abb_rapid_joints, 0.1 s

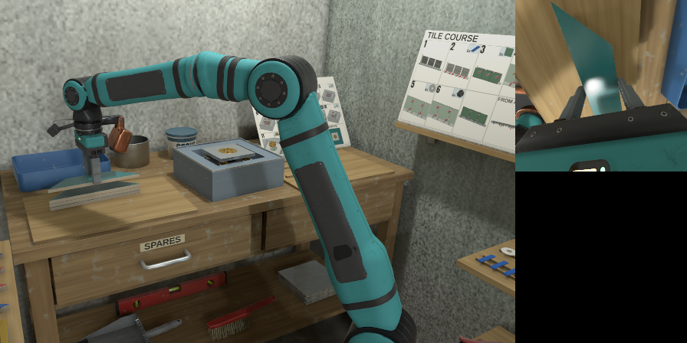R joints -32 22 80 0 78 119, 746 434 76, 0 0 -100, 100 6 0, 59. Camera -466 682 517, 79 -51 -34, -53 -85 3
MoveAbsJ [-32.4,21.7,80.5,-0.1,77.7,119.2], vmax, fine, tool0;
g_MoveTo 59.0;

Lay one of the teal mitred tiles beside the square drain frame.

MoveAbsJ [-32.0,21.2,79.0,-0.1,79.7,115.8], vmax, fine, tool0;
g_MoveTo 48.3;
